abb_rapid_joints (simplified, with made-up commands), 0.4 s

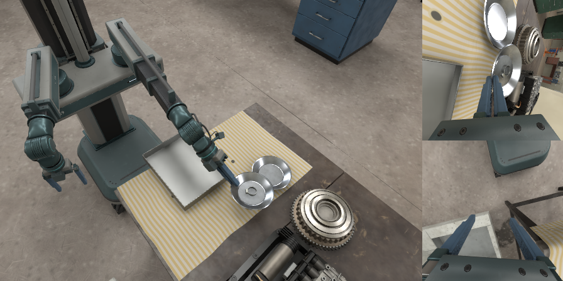R joints 20 2 5 0 -90 0, 433 -308 754, 0 1 -100, 34 94 1, 80. L joints -8 94 131 -25 -50 -47, 832 137 826, 68 23 -69, 61 34 71, 3. Torso joints 503. Camera 1132 -227 1673, -46 39 -79, 63 77 1
T_ROB_R: MoveAbsJ [20.0,2.2,4.8,0.3,-90.3,-0.2], v10, fine, tool0;
T_ROB_R: g_MoveTo 80.0;
T_ROB_L: MoveAbsJ [-8.2,93.6,131.1,-25.3,-50.1,-46.8], v10, fine, tool0;
T_ROB_L: g_MoveTo 3.3;
Set_torso [503.2];

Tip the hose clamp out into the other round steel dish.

T_ROB_L: MoveAbsJ [-1.4,84.8,122.0,-8.1,-43.1,-63.9], v200, fine, tool0;
T_ROB_L: g_MoveTo 0.0;
